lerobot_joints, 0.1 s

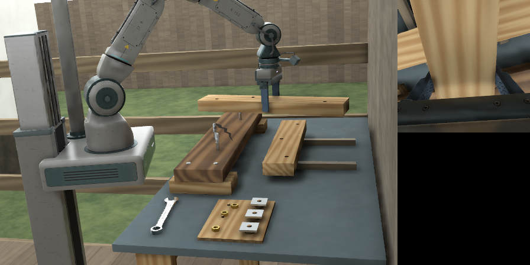R joints -19 30 -10 98 7 53 32, 570 103 174, 0 1 -100, -43 -90 0, 89. Torso joints 494. Base. Camera 402 -1550 553, -4 96 -27, 100 2 -8
{"j1.pos": -18.6, "j2.pos": 29.6, "j3.pos": -9.9, "j4.pos": 97.8, "j5.pos": 6.5, "j6.pos": 53.4, "j7.pos": 31.5, "grip.pos": 81, "t1.pos": 494.4, "forward.pos": 0.0, "left.pos": 0.0, "turn_left.pos": 0.0}

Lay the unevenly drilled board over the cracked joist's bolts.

{"j1.pos": -17.3, "j2.pos": 26.0, "j3.pos": -6.1, "j4.pos": 103.1, "j5.pos": 3.8, "j6.pos": 51.3, "j7.pos": 18.4, "grip.pos": 72, "t1.pos": 494.7, "forward.pos": -0.2, "left.pos": 0.0, "turn_left.pos": 0.0}
